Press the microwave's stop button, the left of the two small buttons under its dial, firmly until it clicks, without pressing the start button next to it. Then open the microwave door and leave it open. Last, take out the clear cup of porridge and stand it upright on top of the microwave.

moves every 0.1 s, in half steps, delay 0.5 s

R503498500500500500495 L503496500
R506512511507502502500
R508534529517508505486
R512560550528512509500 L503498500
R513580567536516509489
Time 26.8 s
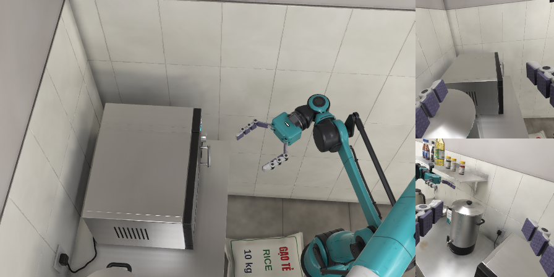C560 R530823426418507443443500582116e614831361 L465858319501507600599488500116e564834287

R512594575544518510500
R512600581549518509489
R510602579550514508500
R510604579551512505489
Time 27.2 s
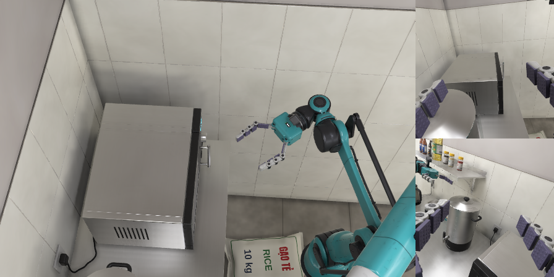C560 R531827428416509446446494584102e613830361 L464858319501507600599488500116e565834287

R508606576552508504500
R506606577554506503489
R504606574555504501500
R501606574557502500488
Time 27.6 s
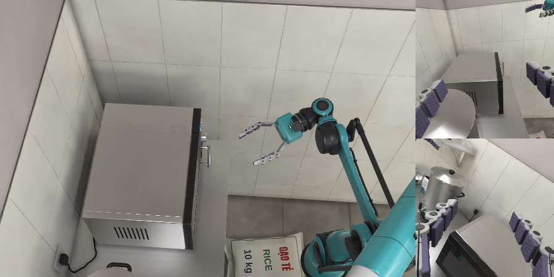C560 R532844442411516458455468584082e611830363 L464858319501507600599488500116e564834287

R500606572558498499500
R497606572559494496488
R496608571559492496500
R493608570560490495488
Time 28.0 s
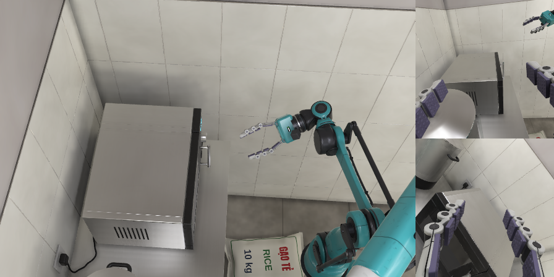C560 R533863456408524469460442571062e608828371 L464858319501507600599488500116e564834287

R490610567560486495500
R486610565562484494487
R484610562563482492500
R482610561563480492489
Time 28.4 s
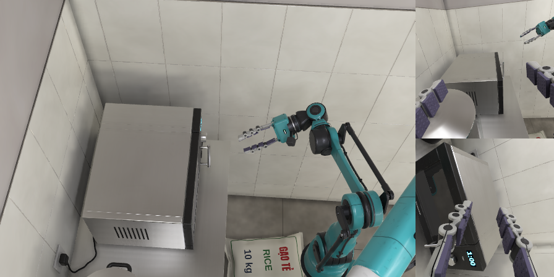C560 R533882469409534477459421545041e606826383 L464858319501507600599488500116e564834287

R478608559563476492500
R477608557565474491491
R473608556565472491500
R469606551564470489500
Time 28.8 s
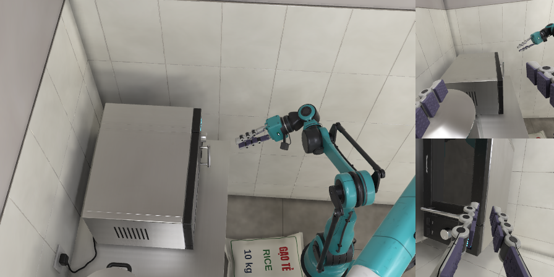C560 R530903481411543483455411510018e604827399 L465858320501507600599488500116e565834287

R467602548562468488500
R466600543561466489500
R464598542561464489500
R462596539561464489500
